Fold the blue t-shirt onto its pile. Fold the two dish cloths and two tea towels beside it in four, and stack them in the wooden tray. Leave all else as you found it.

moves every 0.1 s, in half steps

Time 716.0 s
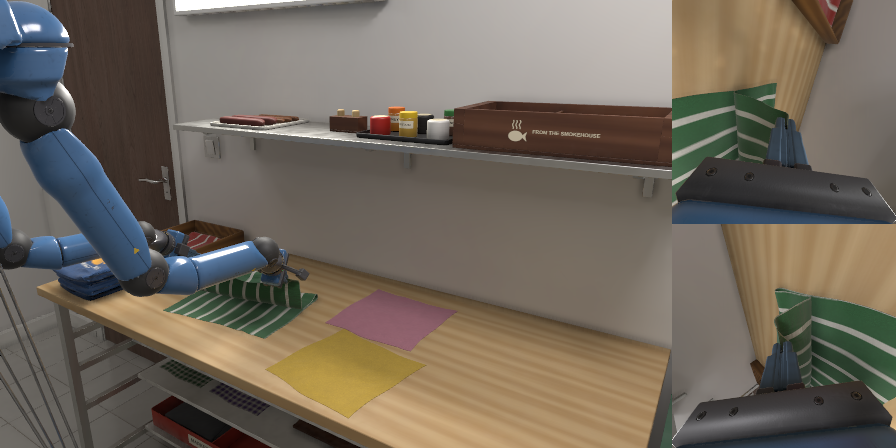C517 R461649610510563577478577441002e403601504 L391646648544555571529416547002e307604553

R535428561519526506500 L532432562511500495500
R534428563517526507500 L532436562510500493500
R534432563514524506500 L533438564508500494500
R535434565513522504500 L533438564509500495500
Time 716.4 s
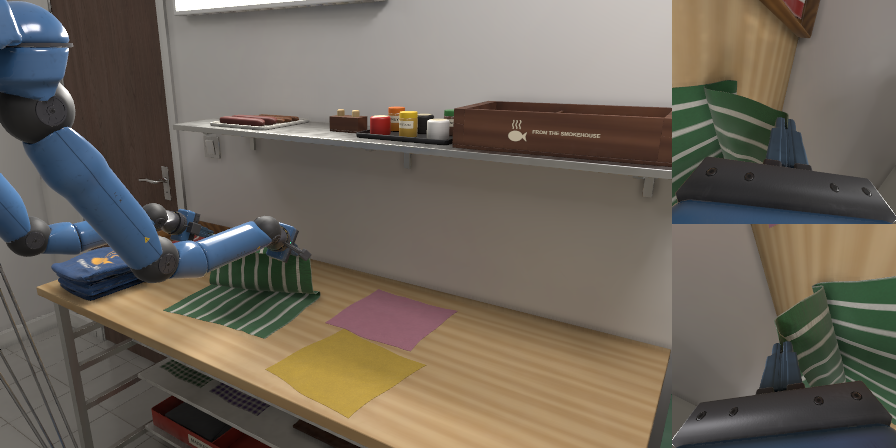C517 R469633624523553582463582457002e406596513 L398632663547548574525412541002e315599562

R535434565513520504500 L533440564509500495500
R530444559511516503500 L528450555507500496500
R525454550508514503500 L524458546505500497500
R519464537506512504500 L515468535504500498500
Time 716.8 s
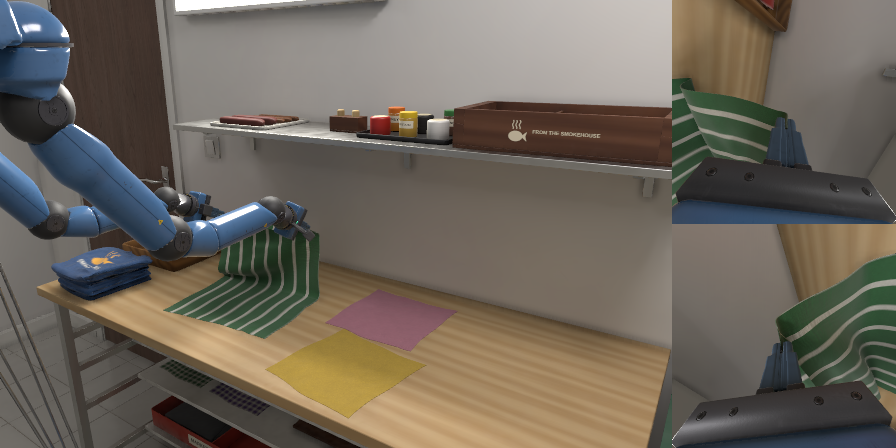C517 R475621637532547582456584469002e411588523 L405621675548542577522409536002e322592572

R514474524505508502500 L510478524504500498500
R506492508 L503494510
R498508496499498498500 L498508496500498500500
R495520489497496499500 L494518488498498501500
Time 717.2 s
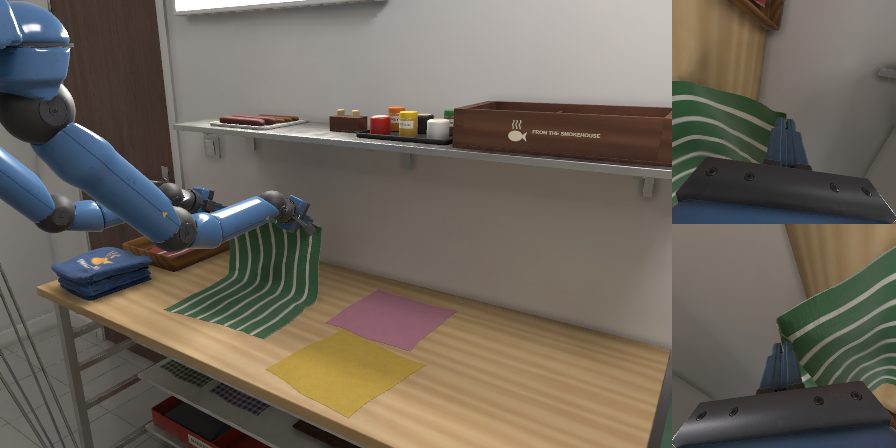C517 R477619640534546582454584472002e412586526 L406619679549541577522409535002e324590574

R495528485497496499500 L492526484498500501500
R492536479496494497500 L487536480498500501500
R489542474496490497500 L485542474496500502500
R485546467494488496500 L482544469495500503500
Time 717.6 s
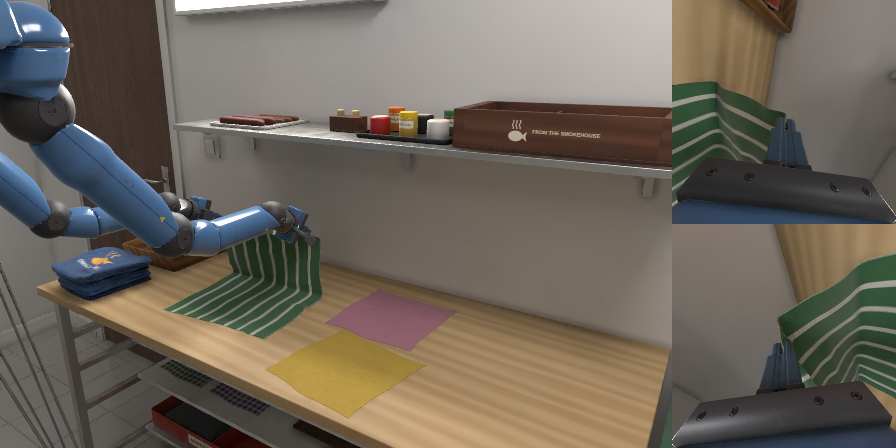C517 R475627636530548583458584467002e411588523 L404627674548543576523410537002e322593571

R482546464491486496500 L479546463494500505500
R479546459491486496500 L476548458494500505500
R477546455491486496500 L476546454495500503500
R475546452489486497500 L475548450495500503500
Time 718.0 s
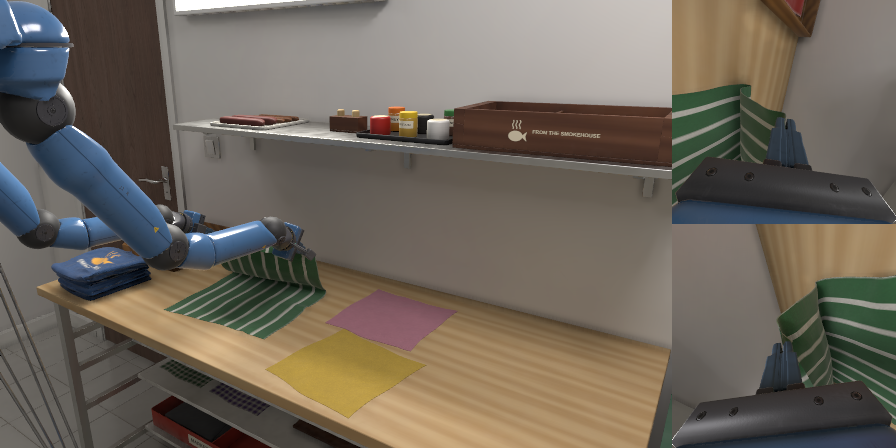C517 R471638627522552582465583457002e409593516 L399638665547549574526413541002e317598564

R475546452489486497500 L473546451494500505500
R476546454491486496500 L474546453494500505500
R476546454491486496500 L475546452493500504500
R475546455488484495500 L475546452493500504500
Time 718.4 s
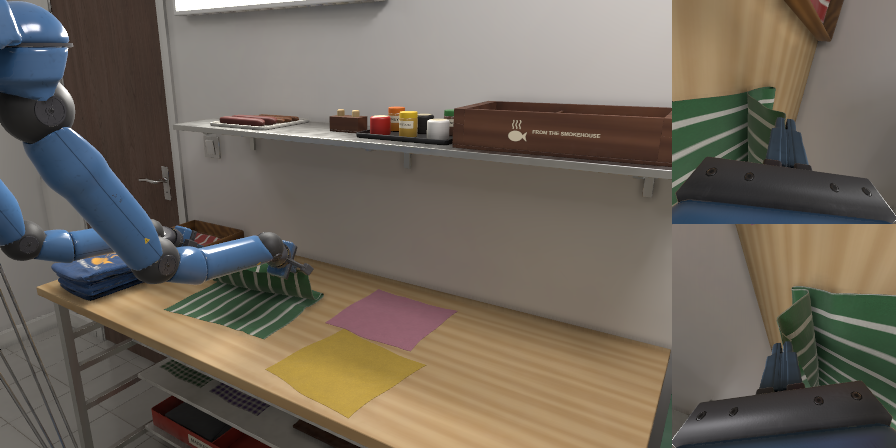C517 R465648617515558580472580447002e406598510 L394648654545554571528416546002e311602557

R475548455486480494500 L476548454494500505500
R477546455486480494500 L476546454494500505500
R478544457487480496500 L475544455491500505500
R476542458485480497500 L476542456491500505500
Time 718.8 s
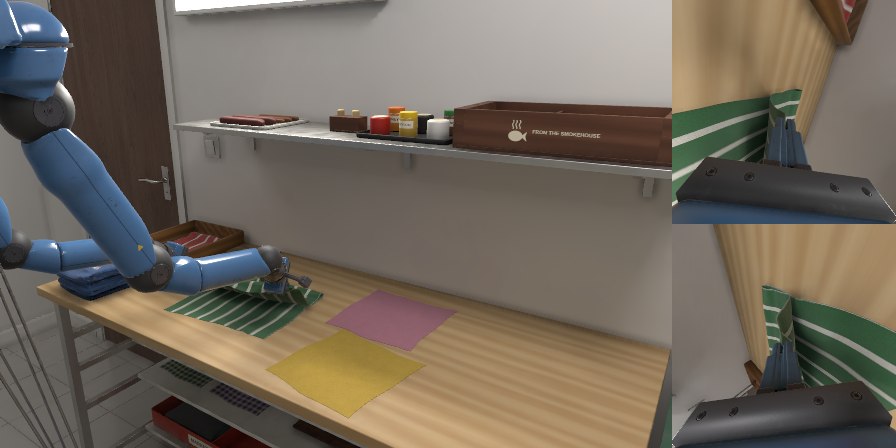C517 R460658607506566575485575436002e404600505 L388659643543559568531419550002e305605551

R479538459484482495500 L479538459493500504500
R481532463486480494500 L480536461493500504500
R482528464487478496500 L478534462492500506500
R483526466486480494500 L480528465492500506500
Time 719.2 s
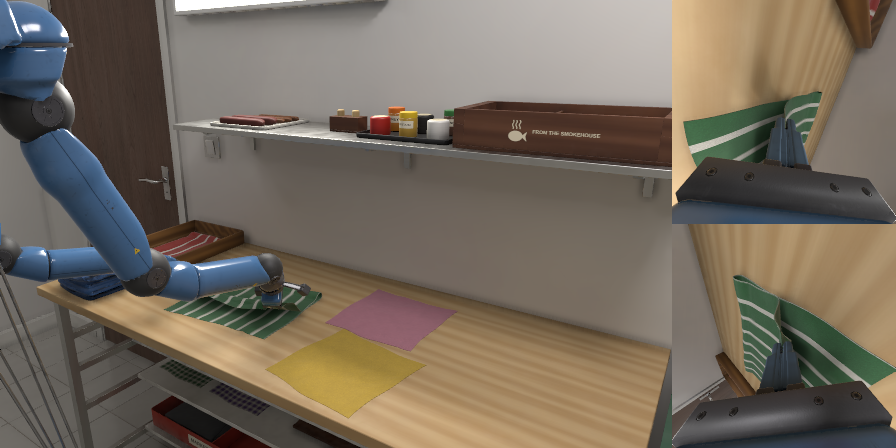C517 R455666598497573568498568426002e404601503 L383667634541564565534424555002e301606546

R484524468486480494500 L484524468493500504500
R485520471487484497500 L485520470495500503500
R487518475488488499500 L484518472495500503500
R487514480490492498500 L486514478
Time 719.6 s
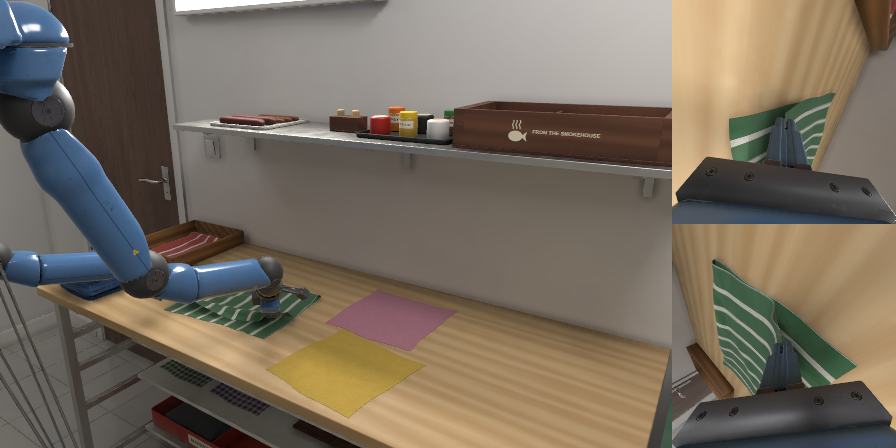C517 R452671592492580560509560421002e403601502 L380672628539568562536427558002e298607543

R490508485492494497500 L489510483498500501500
R494504492 L495504491
L498500496
hold
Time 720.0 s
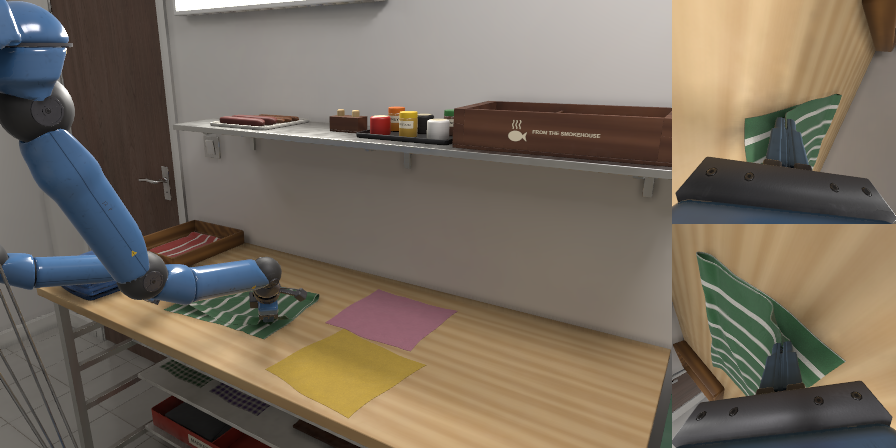C517 R450672590491582557512557419002e402602501 L378673625539569561536427558002e296608541

hold
hold
R498500496499498498500 L498500496498500501500
R496502493497496499500 L496502493
hold
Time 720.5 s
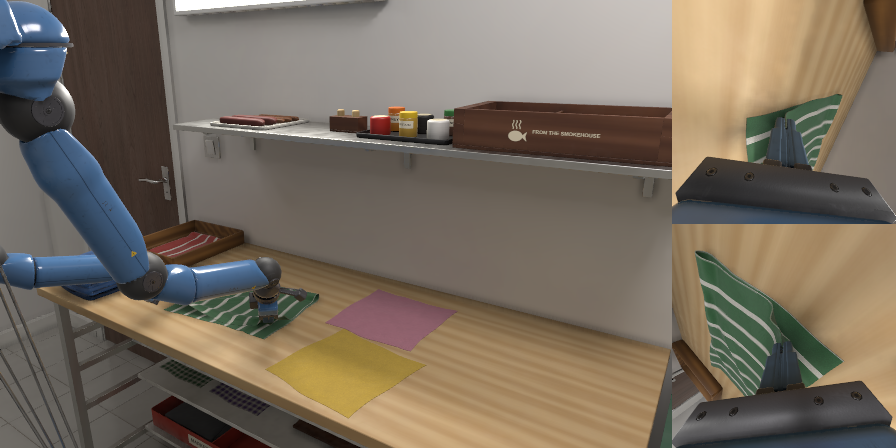C517 R450673589490582556514557419002e402602501 L378673625539569561537428559002e296608541

hold
hold
hold
R500496496 L496500497
R499492494500500500520 L495502494500500500512
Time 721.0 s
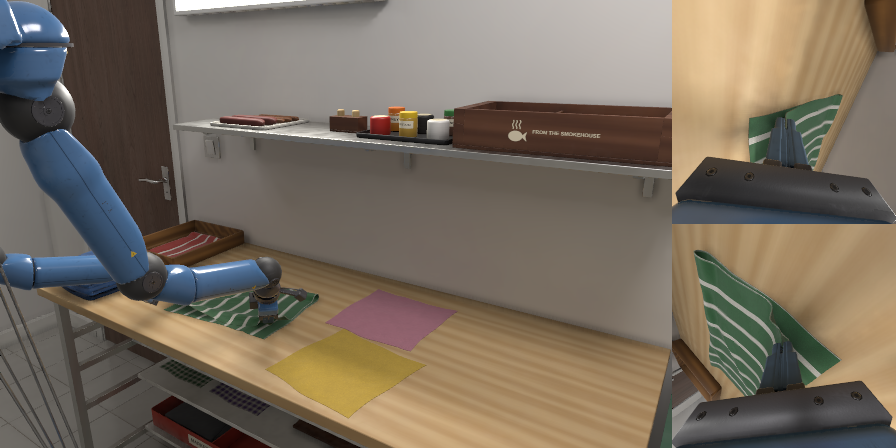C517 R450672588490583555514556418002e402602501 L377674624539569561537428559002e296608541

R500492496
R501492497500500500540 L499498498500500500516
R500492496 L499496498
R501492493500500500540 L498496496500500500506
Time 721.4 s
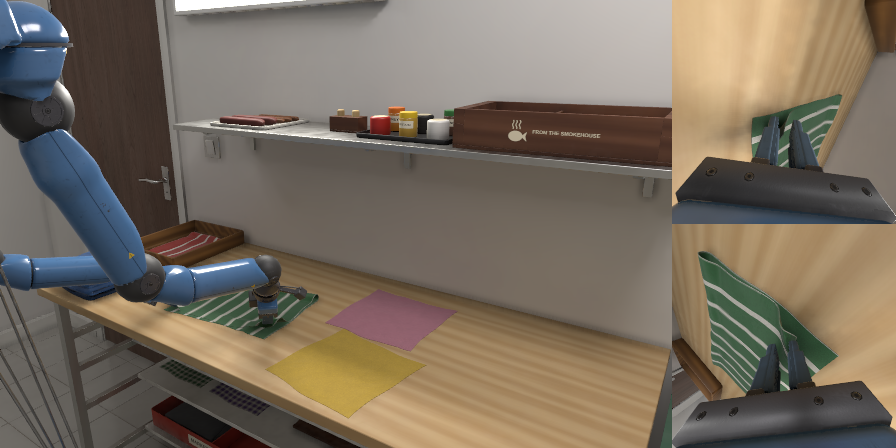C517 R450671587490583555514556418024e401602500 L377673623539569561537428559021e295608540

R503488487500500500528 L495490491
R503484485 L491484487
R503480480 L488480481
R503476476 L487476480500500500503
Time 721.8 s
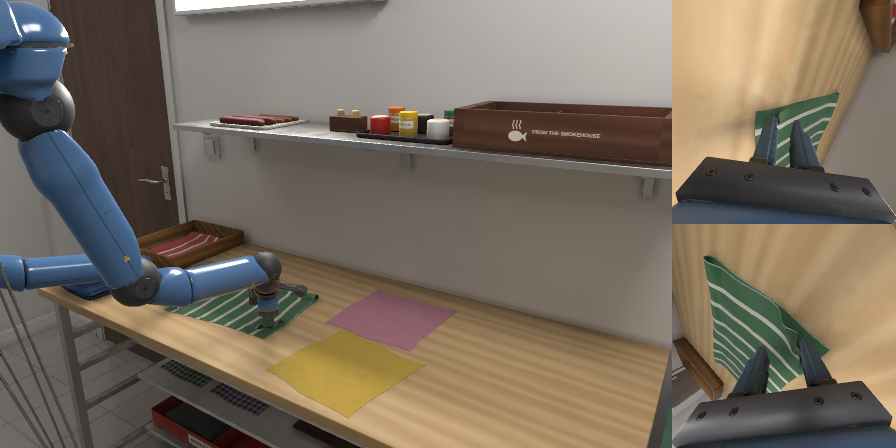C517 R451667583490583555514556418044e400603497 L375670620539569561537428559024e292608537

R503470476 L486474478
R503464476 L483470475
R505462475 L482462473
R506460477 L485454474500500500505
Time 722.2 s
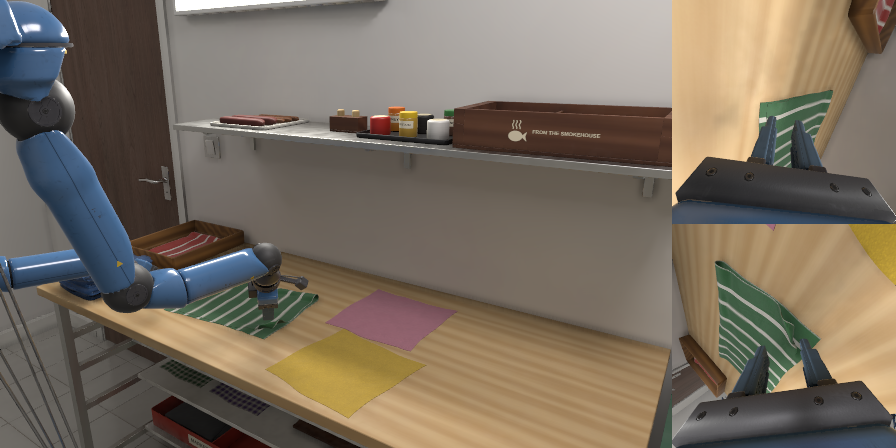C517 R452659578490583556514556419044e398605493 L371662615539570561537428559029e286608533

R503464479 L486454478
R503472483 L489462483
R501486493 L494478492
R500496500
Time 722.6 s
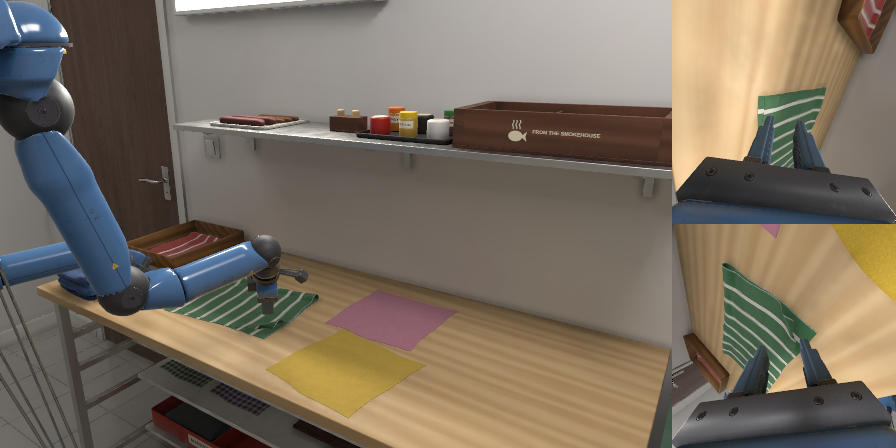C517 R452654575490583555514556419044e397605492 L369655611539570561537428559029e282608530

hold
hold
R494496501500504500500 L502496504501500502500
R487488500499506503500 L500492509503502505500
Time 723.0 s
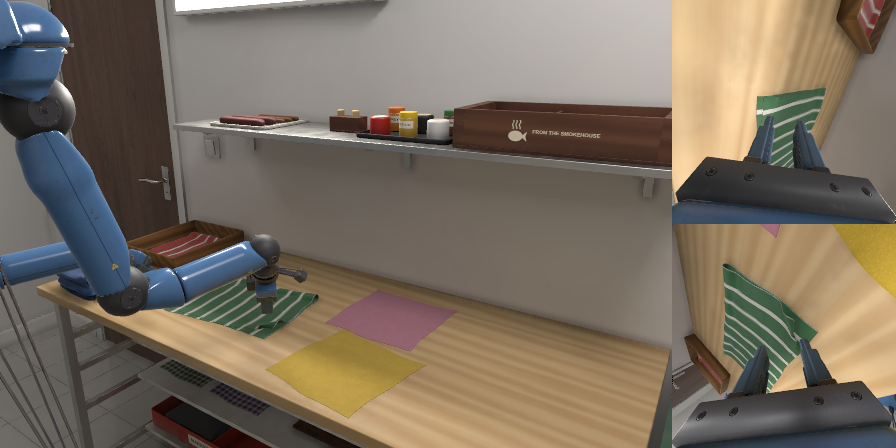C517 R452654575491583556513556418044e396605491 L370655612538570561537428559029e282608530

R479484502498510505500 L500490513502504508500
R473480505497514508503 L500490518500504509504
R465474507497518511500 L499488525501504511500
R459470507495520512500 L499486530502506513506
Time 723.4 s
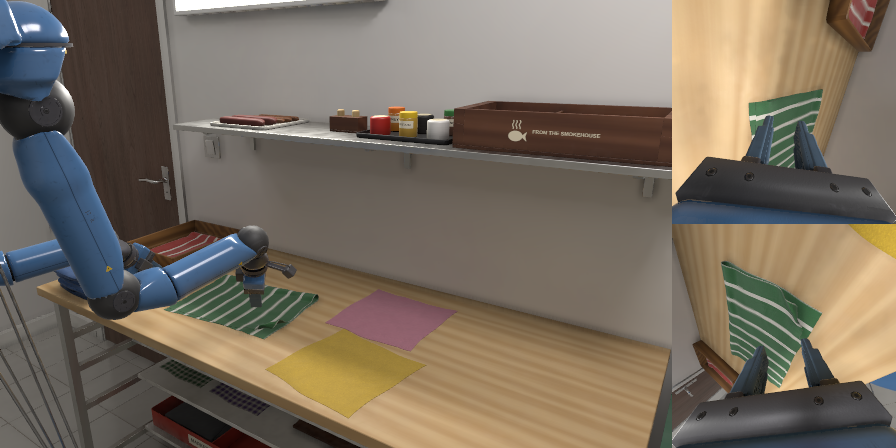C517 R445648576492584554498554416047e393606490 L370652617535572560545431556035e285608532

R457470508495522512500 L499484530503508514500
R455470509495522512500 L499482530503508514500
R454472510494522514500 L501482529500508513500
R456472511494522514503 L502482530500508513505
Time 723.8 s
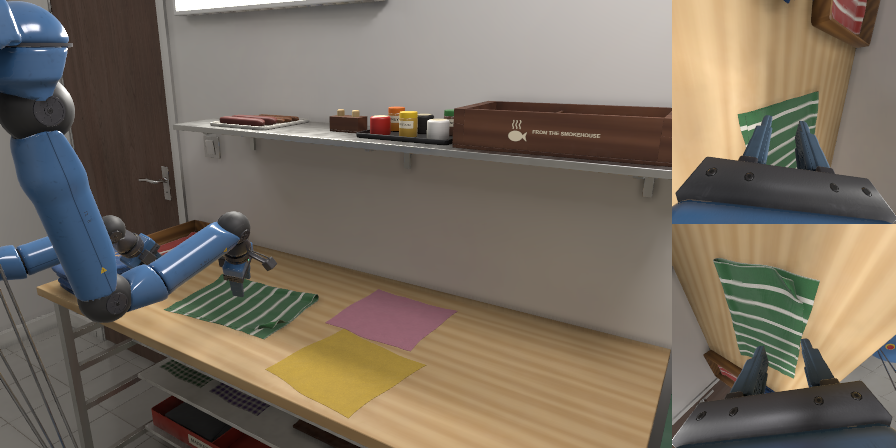C517 R435642579493585552478549416050e389607488 L370649624531575559556436552040e290608536

R456474511496522513500 L500484531500510513500
R456476511496522513500 L500484531500510513500
R454478512494522514500 L499484530500510513500
R454480512493522513500 L501484529498510514504
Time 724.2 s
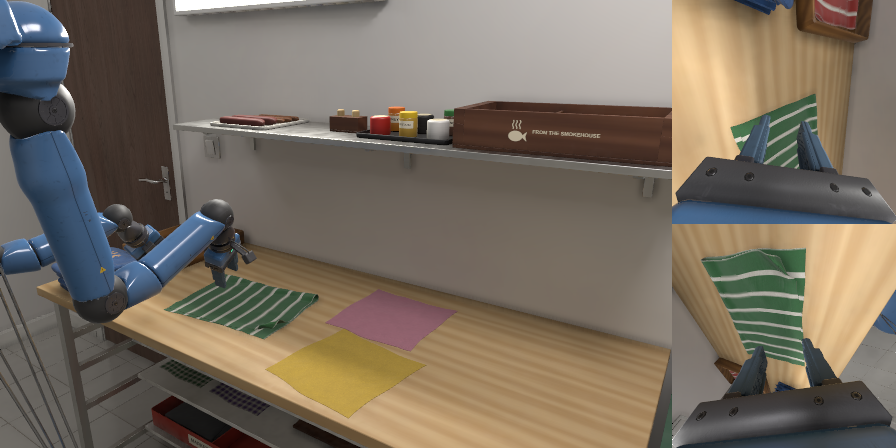C517 R425636581493587549459543419050e386607488 L370645631527578557566442547044e295608542

R455480514493522513500 L502482530498510514500
R455482514494522514504 L499482530498510514500
R455484514494524514500 L499484530498512514500
R455488514491524513505 L500484531497512513505
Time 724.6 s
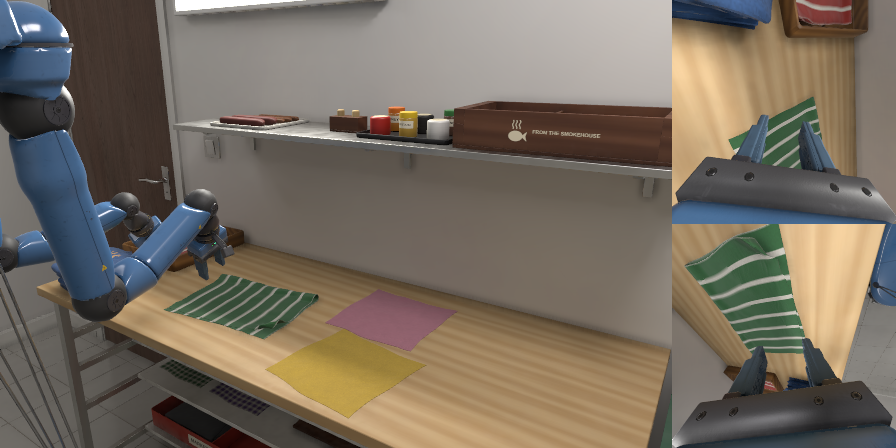C517 R415633584493589546441533426052e385607490 L370642637523581553576451542049e301606548

R455488516493522513500 L501482529497512513500
R455488516492524511500 L501482529497514513500
R455488516490524512500 L499484530496514513500
R453488517491524513500 L499484530496514513504
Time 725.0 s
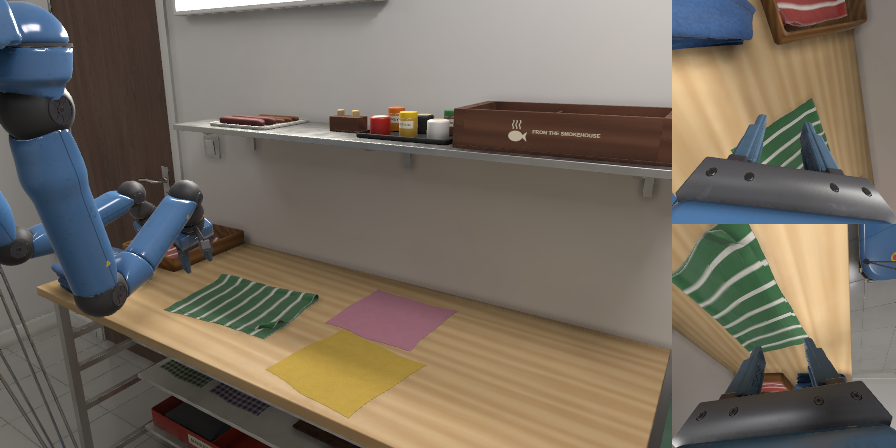C517 R405630588493591541426523437055e384607493 L370638644520585548585460535053e306604555

R453490517492526511500 L500484531495514512500
R453490517491526509504 L500482531493514513500
R453490517492526511500 L501482529493516513500
R453490517492526511505 L499482530493516513505
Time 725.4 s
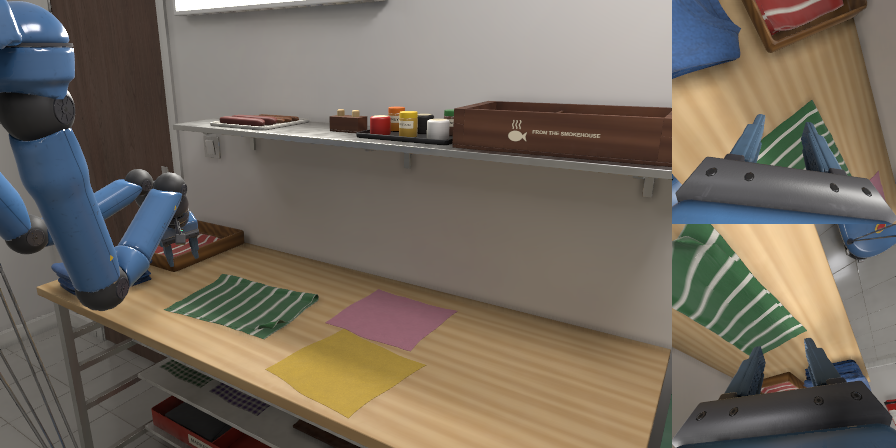C517 R394628592494593536413513452060e383606498 L370634651517589542592470526058e311600564

R454490519491526509500 L499484530491516513500
R452492520490528507500 L502484530491516513500
R452494520490528507500 L502482530488518513500
R452494520490528507500 L499482530487518514504
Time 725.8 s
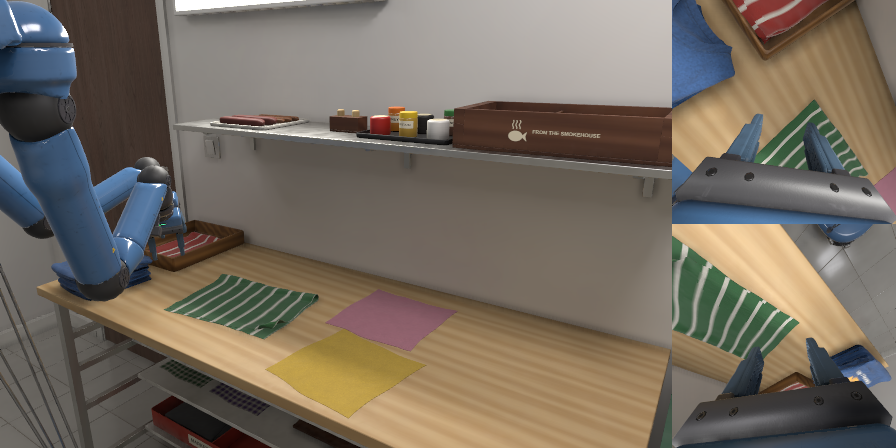C517 R385627596496595531405506469060e381604505 L370631657513593534597480517058e316593574

R453494522489530505500 L499484530487518514500
R453494522488528506503 L501484529484518513500
R458496519488526504500 L502484526482516514500
R467498515492522502504 L500488522481514512500
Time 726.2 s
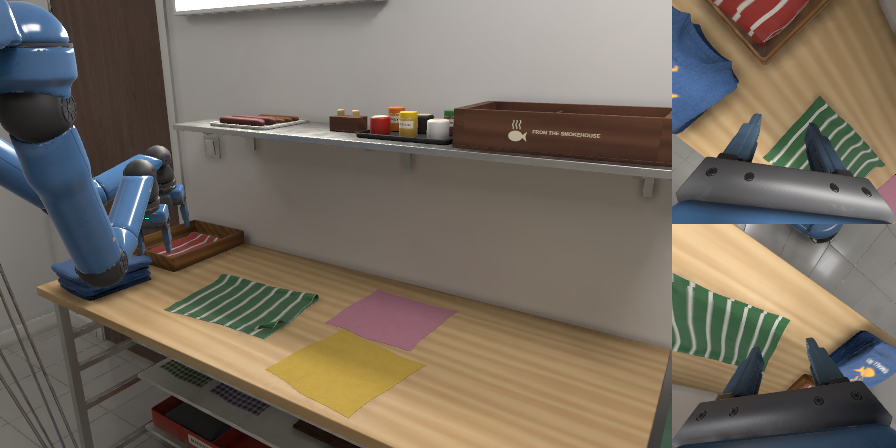C517 R374626601499597523400501492061e377601514 L371628664506598519600493504062e322583586

R474500511494516501500 L499490516481510512500
R481498507494510501500 L500492509483506511503
R490498503498506501500 L500494504490504507500
L500498500496502502500
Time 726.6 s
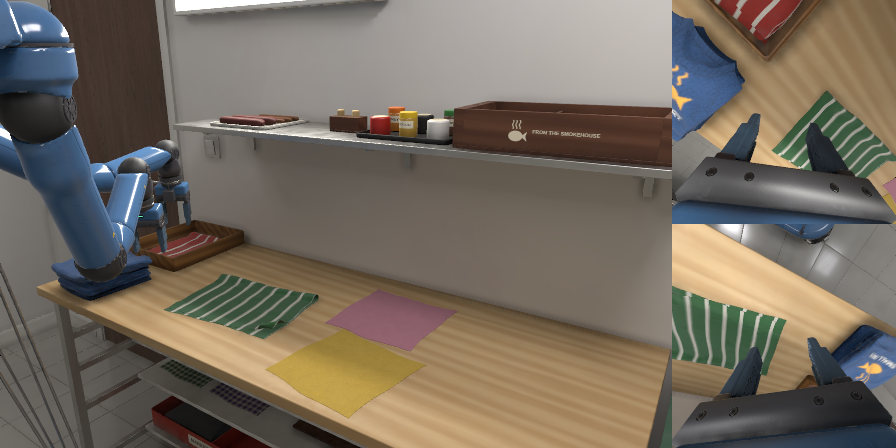C517 R370626603500598520400500500064e376599517 L371626666500600508600500500065e327572594

R501500497500500500500
L499498498
hold
hold
hold
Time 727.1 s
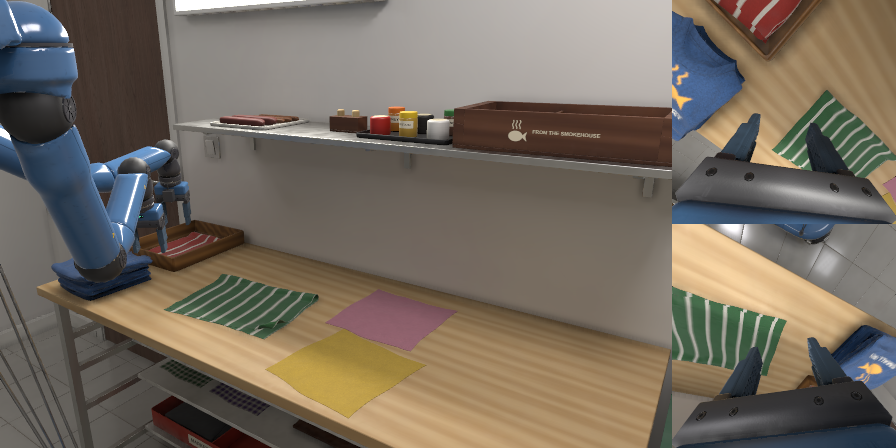C517 R371626602500598520400500500064e376599517 L370626666501600508600499499065e326572594

R500502500 L500502500
R500510500e500512500 L500510500e500510500
R500524500e500526500 L500524500e500524500
R500536500e500536500 L500536500e500536500
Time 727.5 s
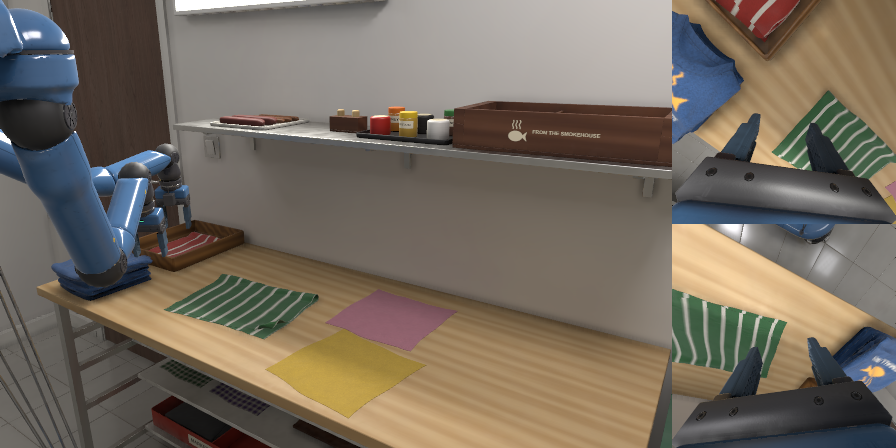C517 R371630602500598520400500500064e376601517 L370630666501600508600499499065e326575594

R500544500e499540498 L500544500e500540500
R500550500e500542496 L500550500e500540500
R500544500e499540498 L500546500e500540500
R499538498e500540500 L501538497e500540500
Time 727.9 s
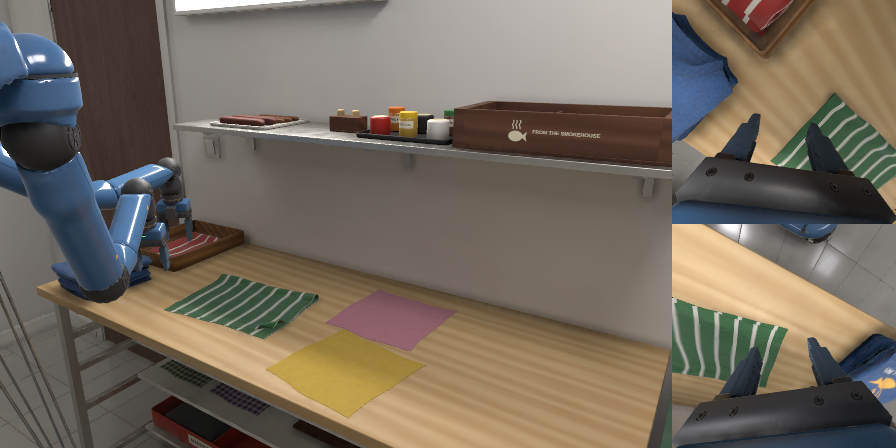C517 R371640603500598520400500500064e376611517 L370641666501600508600499499065e326584594

R499536498e500540500 L501536497e500540500
R500536500e500540500 L499536498e500538500
R500536500e500538500 L500536500e500538500
R500538500e500538500 L500538500e500538500
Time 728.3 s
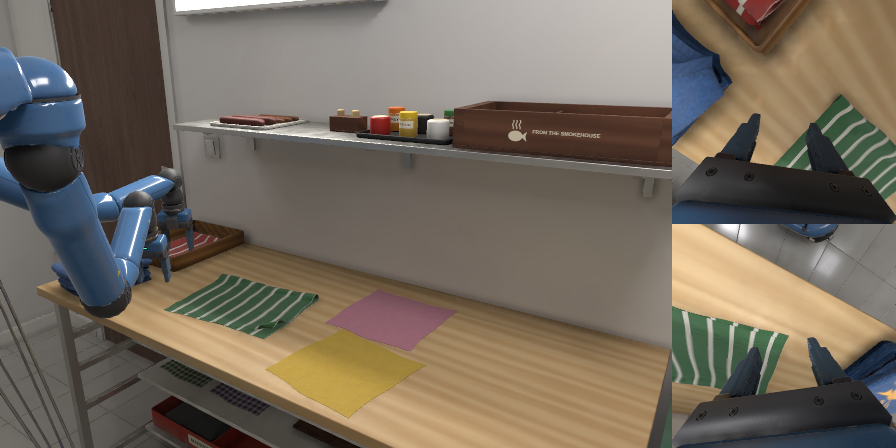C517 R371649602500598520400500500064e376619517 L371649666501600508600499499065e326592594

R500536500e500538500 L500536500e500538500
R500538500e500538500 L500538500e500538500
R500538500e500540500 L500538500e500538500
R499538498e500540500 L499536498e500540500
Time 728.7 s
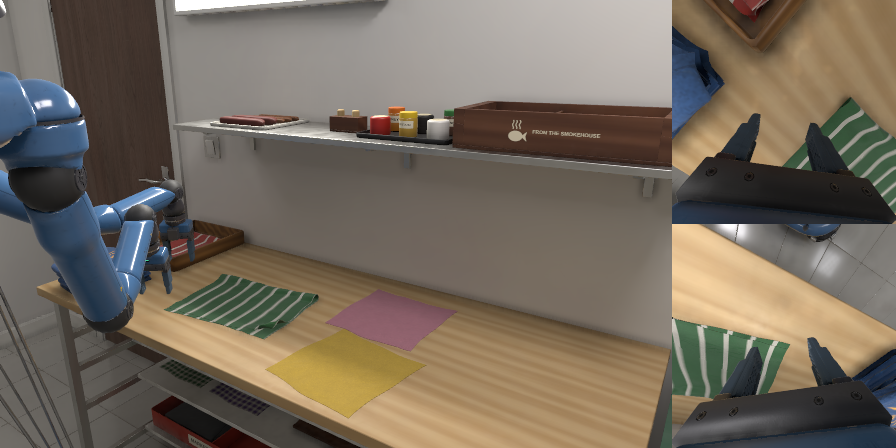C517 R371658603500598520400500500064e376628517 L371658666501600508600499499065e326601594

R500536500e500540500 L500534500e500538500
R500536500e500538500 L500538500e500538500
R500532500e499538503 L500534500e500538500
R500522500e500534504 L499522498e500534500
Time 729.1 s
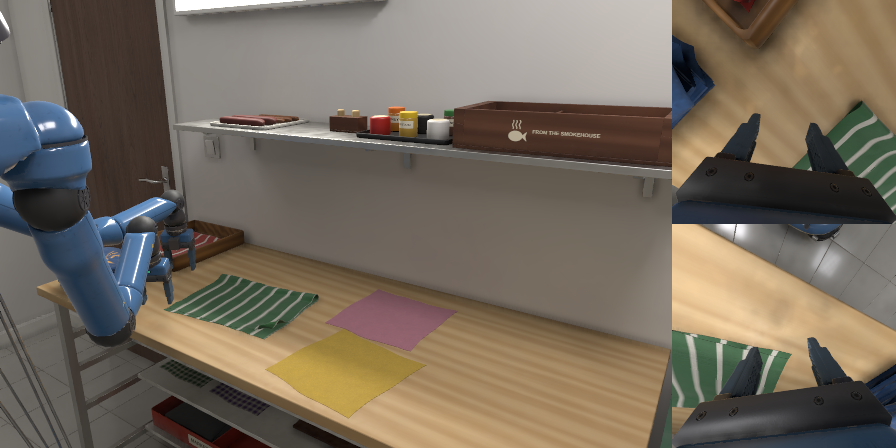C517 R371665603500598520400500500064e376637517 L371666666501600508600499499065e326610594

hold
R499500498 L500500500
hold
hold
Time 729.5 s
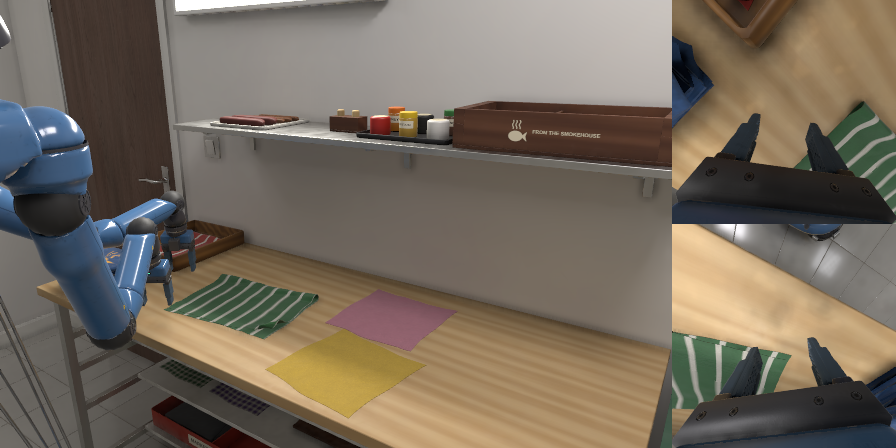C517 R371665602500598520400500500064e376639517 L371666666501600508600499499065e326612594

hold
hold
B501503493
B504508480
B508513466
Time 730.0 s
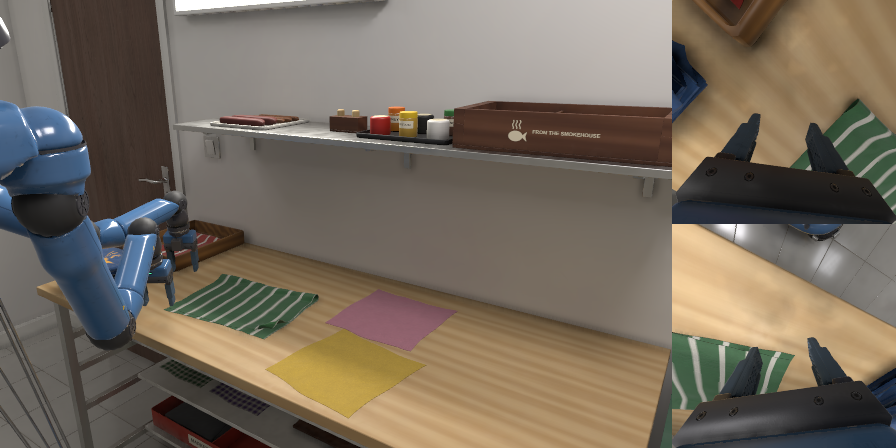C517 R372666602500598520400500501064e375639517 L373666666501600508600499498065e328612595

B512518453
B515522443
B517525435
B517526431
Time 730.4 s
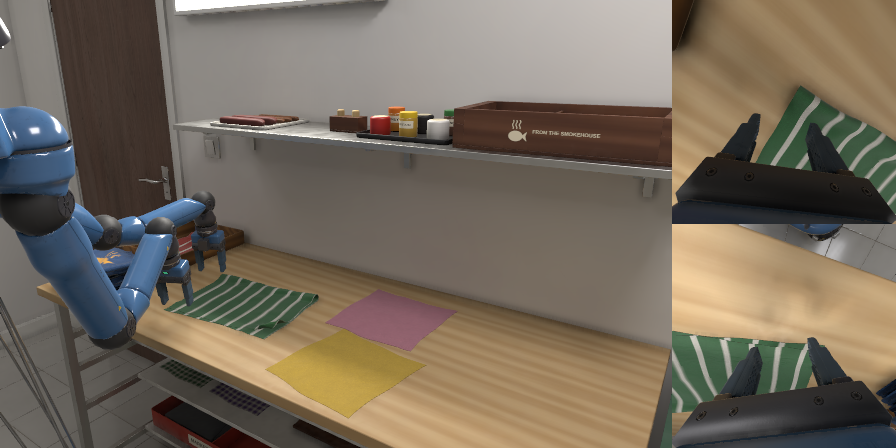C517 R387666603504598519402500519064e375639518 L400666665502600508598499480065e342612603

B517526430
B517525432
B516523437
B513520446
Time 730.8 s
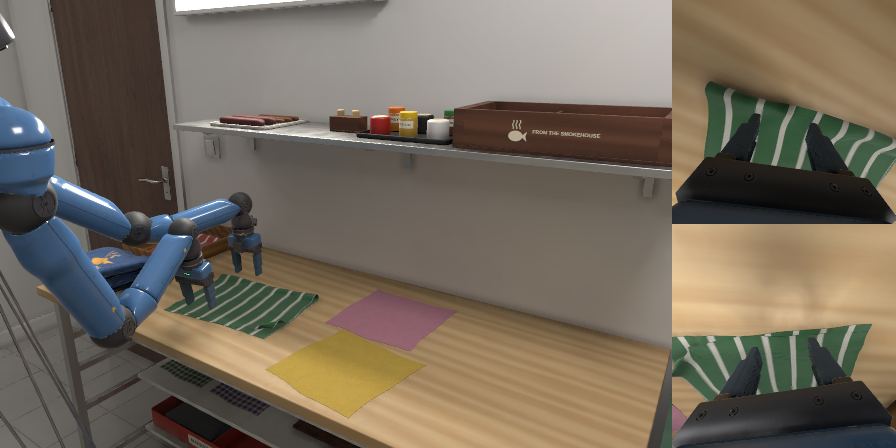C517 R405666599508598518408500539064e375639519 L430666657504600507591499460065e361612609

R500500500 B510515458
B507511471
B503505485
hold
